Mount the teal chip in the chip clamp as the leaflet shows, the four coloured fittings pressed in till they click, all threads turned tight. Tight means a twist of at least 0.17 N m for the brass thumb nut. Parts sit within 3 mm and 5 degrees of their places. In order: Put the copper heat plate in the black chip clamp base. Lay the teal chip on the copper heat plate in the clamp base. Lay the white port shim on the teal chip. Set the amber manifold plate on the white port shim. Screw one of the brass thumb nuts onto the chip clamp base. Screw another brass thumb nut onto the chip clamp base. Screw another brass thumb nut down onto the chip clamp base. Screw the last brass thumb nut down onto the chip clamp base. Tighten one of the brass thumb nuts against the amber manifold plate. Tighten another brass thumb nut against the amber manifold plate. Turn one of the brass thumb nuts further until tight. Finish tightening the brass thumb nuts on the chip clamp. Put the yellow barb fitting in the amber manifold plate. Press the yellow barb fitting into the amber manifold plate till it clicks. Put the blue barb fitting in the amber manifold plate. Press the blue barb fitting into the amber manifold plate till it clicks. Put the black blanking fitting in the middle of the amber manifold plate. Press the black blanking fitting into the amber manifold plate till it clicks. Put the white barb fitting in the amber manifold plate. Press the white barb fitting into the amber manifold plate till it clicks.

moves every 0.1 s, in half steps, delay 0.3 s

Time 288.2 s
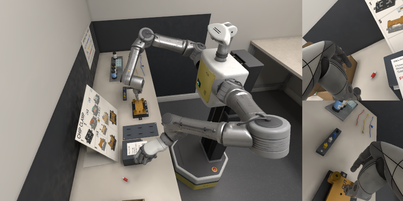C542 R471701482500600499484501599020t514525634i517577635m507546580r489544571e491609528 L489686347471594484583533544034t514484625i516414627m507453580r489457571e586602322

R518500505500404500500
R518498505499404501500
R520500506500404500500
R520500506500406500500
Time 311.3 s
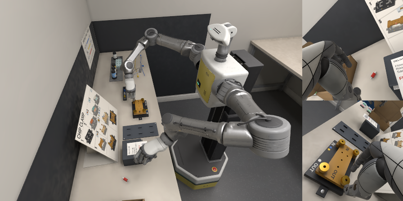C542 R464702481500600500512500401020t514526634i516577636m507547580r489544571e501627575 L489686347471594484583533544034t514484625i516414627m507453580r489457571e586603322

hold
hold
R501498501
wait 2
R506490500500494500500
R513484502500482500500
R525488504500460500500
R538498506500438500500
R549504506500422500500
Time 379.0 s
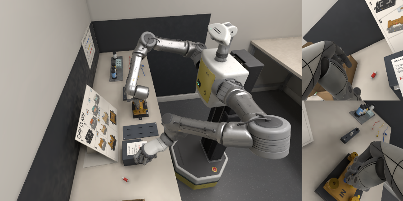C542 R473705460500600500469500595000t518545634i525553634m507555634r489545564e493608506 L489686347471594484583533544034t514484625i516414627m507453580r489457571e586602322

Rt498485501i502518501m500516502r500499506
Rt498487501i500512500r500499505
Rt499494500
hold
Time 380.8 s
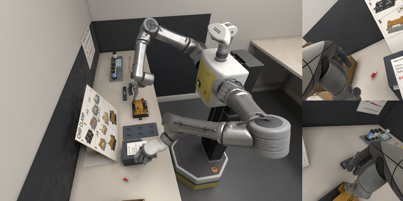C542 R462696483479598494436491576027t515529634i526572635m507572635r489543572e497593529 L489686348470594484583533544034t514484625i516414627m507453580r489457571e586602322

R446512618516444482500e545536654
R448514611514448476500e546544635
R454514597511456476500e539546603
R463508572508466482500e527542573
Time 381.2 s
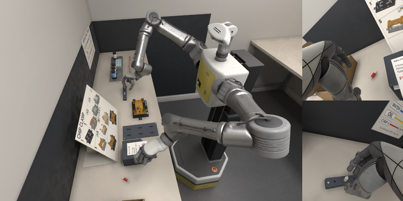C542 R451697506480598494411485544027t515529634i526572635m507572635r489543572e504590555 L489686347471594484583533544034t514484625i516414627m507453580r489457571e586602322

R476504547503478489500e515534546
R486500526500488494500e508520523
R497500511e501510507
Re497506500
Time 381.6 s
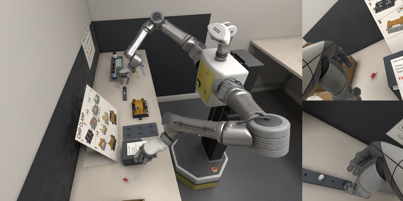C542 R442700526497600500401497512027t515529634i526572635m507572635r489543572e512598578 L489686348471594484583533544034t514484625i516414627m507453580r489457571e586602322

hold
hold
hold
R501516501
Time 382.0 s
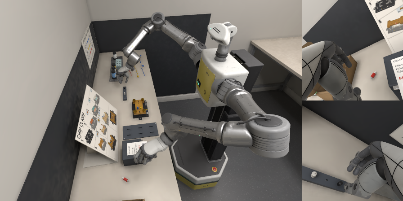C542 R440701529500600500400500507027t515529634i526572635m507572635r489543572e514600581 L489686347471594484583533544034t514484625i516414627m507453580r489457571e586602322

R501536501
R503552500
R501556499
R503546500
R503528500
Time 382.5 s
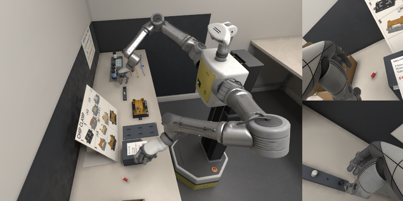C542 R440704529500600500400500507027t515529634i526572635m507572635r489543572e512602581 L489686347471594484583533544034t514484625i516414627m507453580r489457571e586602322

R503512500
hold
hold
hold
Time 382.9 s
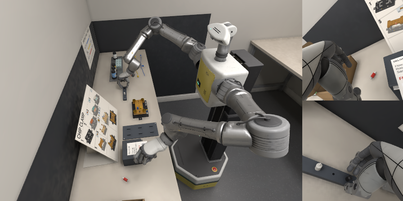C542 R440714529500600500400500507027t515529634i526572635m507572635r489543572e509607579 L489686347471594484583533544034t514484625i516414627m507453580r489457571e586602322

Rt500503500i500497500m500496500
Rt501504500i500495500m500495500
Rm500495500
Rt500503500i500495500m500495500
Rt500503501i500495500m500495500
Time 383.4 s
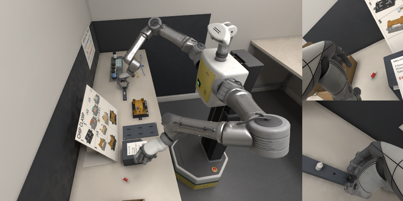C542 R440714529500600500400500507027t515529634i526572635m507572635r489543572e508608579 L489686347471594484583533544034t514484625i516414627m507453580r489457571e586602322

Ri500495500m500495500
Rt501504500i500495500m500495500
Rt501506500i500495500m500495500
Rt501506500i500495500m500495500
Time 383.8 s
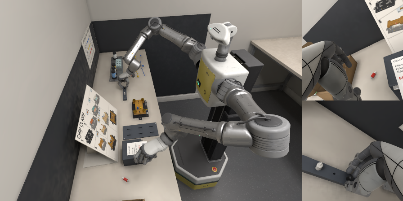C542 R440714529500600500400500507015t516534634i526565635m507565635r489543572e509608579 L489686347471594484583533544034t514484625i516414627m507453580r489457571e586602322

Rt500501500i500494500m500494500
Rt500504498i499498499m500498498r500500499
Rt501509497i498497498m499496497r500500497
Rt501512496
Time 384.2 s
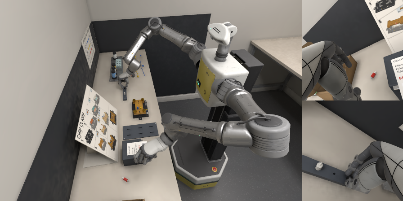C542 R440714529500600500400500507005t516538635i526559636m507560636r489543572e509608579 L489686347471594484583533544034t514484625i516414627m507453580r489457571e586602322

Rt501511497i499495498m500495498r500500497
R501490501t501510497i499494498m500495498r500500497
R501474501t500509497r500500497
R509452489500498503500t500509497r500500497
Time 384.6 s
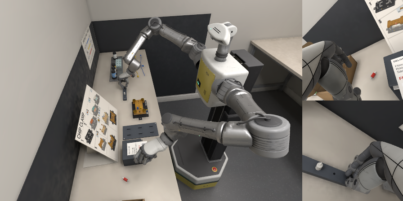C542 R440714529500600500400500507004t517539634i526559636m507559635r489543570e509608579 L489686347471594484583533544034t514484625i516414627m507453580r489457571e586602322

R524434467498498510500t500509497r500501497e514464498
R542438439497500517500t500509497r500501497
R555458413495500524500t500510497r500501497
R563480395496498525500t500510497r500501497
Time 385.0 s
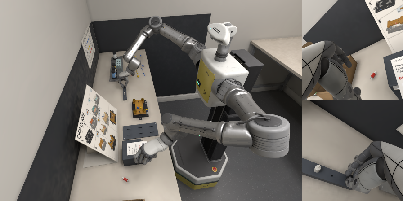C542 R440711529500600500400500507003t517540634i526559636m507559635r489543566e510605580 L489686347471594484583533544034t514484625i516414627m507453580r489457571e586602322

R566488389496498523500t500510497
R565494388t500509497r500501499
R563496389499498501500t500509497r500502499e450500405
R563502389502498490500t500509497
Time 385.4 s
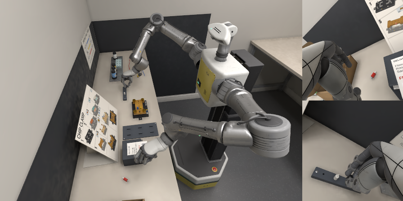C542 R450700512484599497401484506003t517540634i526558636m507558635r489545562e510601576 L489686347471594484583533544034t514484625i516414627m507453580r489457571e586602322

R561506389504498480500t500510497
R553508399505498476500t500510497
R546508414505498476500t500510497
R535506438504498480500t500509497
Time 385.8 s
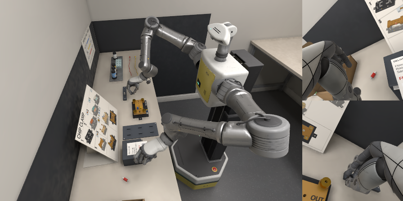C542 R463699489481598496402481506003t517540634i526558636m507558635r489547560e500601559 L489686347471594484583533544034t514484625i516414627m507453580r489457571e586602322

R523502460501498486500t500509497
R513500479t500509497
Rt500509497
Rt500509497
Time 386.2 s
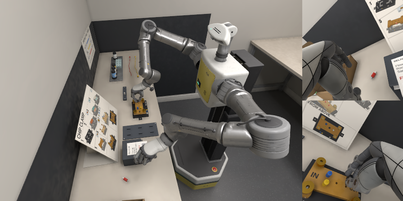C542 R473701471497600500400497504003t517540634i526558636m507558635r489547560e495602541 L489686347471594484583533544034t514484625i516414627m507453580r489457571e586602322

Rt499509497
Rt499509497
R501504501501500499500t499509497
R501512501t499510497
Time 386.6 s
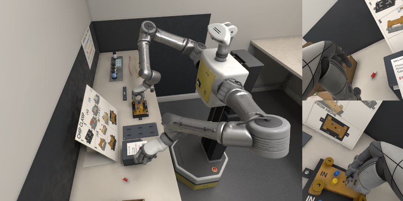C542 R475702468500600499400500504003t517540634i526558635m507558635r489547560e494602539 L489686347471594484583533544034t514484625i516414627m507453580r489457571e586602322

R500518503501500499500t499510497e495510488
R501518504t499509497
R503514503t499509497
R503510503500500500500t499509497
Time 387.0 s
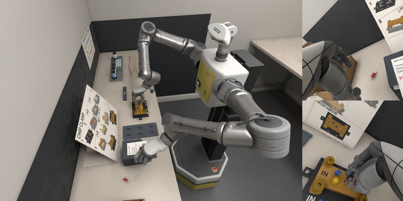C542 R474703467501600500400501504003t517540634i526558635m507558635r489547560e494603538 L489686347471594484583533544034t514484625i516414627m507453580r489457571e586602322

R503506503t499509497
R503506503t499509497
R501504501t499509497
R501504501t499509497
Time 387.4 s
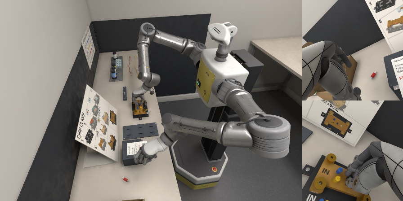C542 R474706468501600501400501504003t517539634i526558635m507558635r489547560e493605537 L489686347471594484583533544034t514484625i516414627m507453580r489457571e586602322

Rt499509497
Rt499509497
Rt499509498
Rt499509498
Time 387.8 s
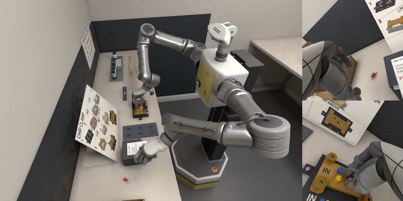C542 R474708468501600501400501504003t517539634i526558635m507558635r489547560e493606537 L489686347471594484583533544034t514484625i516414627m507453580r489457571e586602322

Rt498509497
Rt499505498i499497499m500498499
Rt500500499i500501500m500499500
Rm500501500
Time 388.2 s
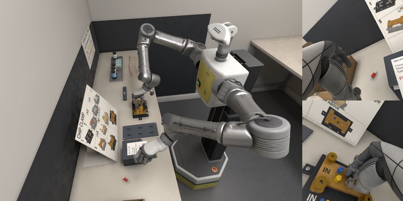C542 R474708468501600501400501504003t517539634i526558635m507558635r489547560e493606537 L489686347471594484583533544034t514484625i516414627m507453580r489457571e586602322

Rt500499500i500501500
Ri500501500m500501500
Rt500499500i500501500m500502500
Rt499495500i500505500m500506500r500500501
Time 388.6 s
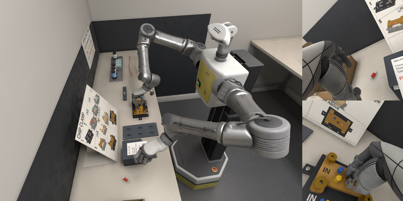C542 R474708468501600501400501504005t517538634i526560636m507559636r489547560e493606537 L489686347471594484583533544034t514484625i516414627m507453580r489457571e586602322

Rt499494500i500509499m500510499r500498505
Ri500507500m500508500r500499505
Rt500499500m500503500r500499506
Rr500499506
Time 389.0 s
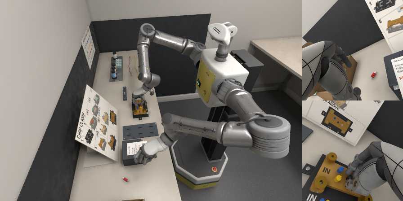C542 R474708468501600501400501504012t516535634i526563636m507563635r489547561e493606537 L489686347471594484583533544034t514484625i516414627m507453580r489457571e586602322

hold
Rr500498504
Rr500499502
R503496503
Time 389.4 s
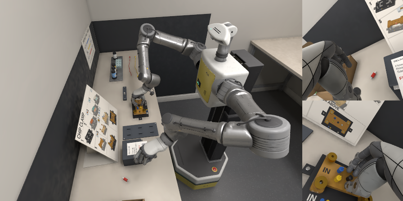C542 R474708468501600501400501504020t516532634i526568636m507569635r489545569e493606537 L489686347471594484583533544034t514484625i516414627m507453580r489457571e586602322

R503488503
R501482501499500501500
R501482501
R500488503
hold
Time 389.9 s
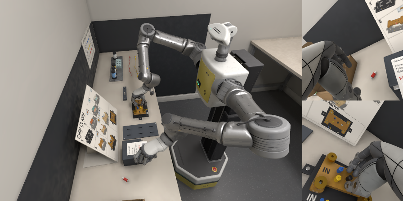C542 R474707468501600501400501504020t516533634i526568636m507568635r489544571e493605537 L489686347471594484583533544034t514484625i516414627m507453580r489457571e586602322

hold
R503500503
hold
Rt500503500i499496500m500497500
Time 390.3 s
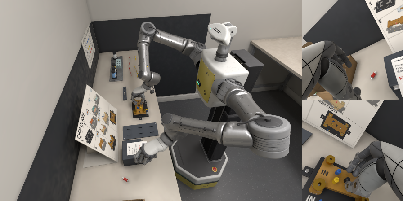C542 R474704468500600500400500504020t516533634i526568636m507568635r489544571e493604538 L489686347471594484583533544034t514484625i516414627m507453580r489457571e586602322

Rt501504500i499494500m500495500
Ri500494500m500495500
Rt501504500i500494500m500495500
Ri500494500m500495500
Rt500503501i500494500m500495500
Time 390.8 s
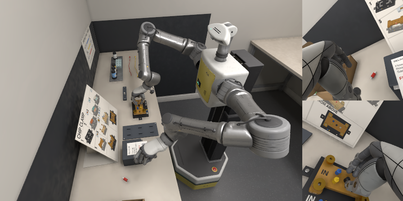C542 R474705468500600500400500504015t516535634i525565636m507566635r489544571e493604538 L489686347471594484583533544034t514484625i516414627m507453580r489457571e586602322

Rt500503500i500495499m500495500
Rt501504500m500495500
R501502501t501505500
R503508503t501504500
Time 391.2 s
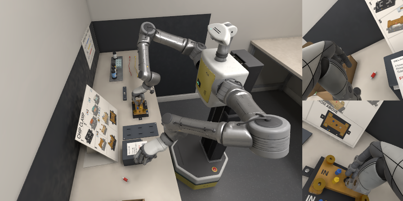C542 R474705468500600500400500504004t517539634i526558636m507559635r489544571e493604538 L489686347471594484583533544034t514484625i516414627m507453580r489457571e586602322

R503514503t500501499
R503518503t501507497i499496499m500497499r500500499
R504524502500500500500t501507497r500500498
R504528502t501507498r500500497
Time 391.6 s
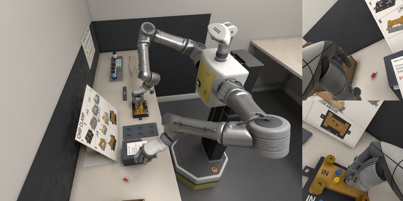C542 R474705468500600500400500504000t517543635i526555635m507554635r489544571e493604538 L489686347471594484583533544034t514484625i516414627m507453580r489457571e586602322

R504532502t501507498
R501534501t500507498
R501534501
hold
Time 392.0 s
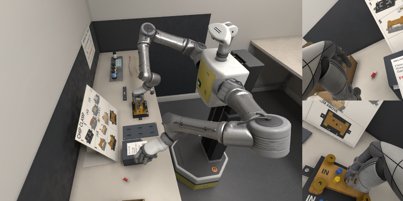C542 R474706468500600500400500504000t517543634i525553635m506550632r489544569e493605537 L489686347470594484583534544034t514484625i516414627m507453580r489457571e586602322

R503536503
hold
R503530503
R503522503
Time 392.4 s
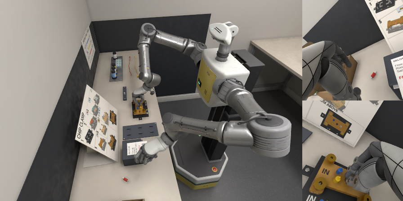C542 R474706468499600500400499504000t517543634i525553635m506550631r489544568e492606537 L489686347470594484583534544034t514484625i516414627m507453580r489457571e585602322

R503510503
R503496503
R503488503
R501486501t500506499
R503488503t500506499
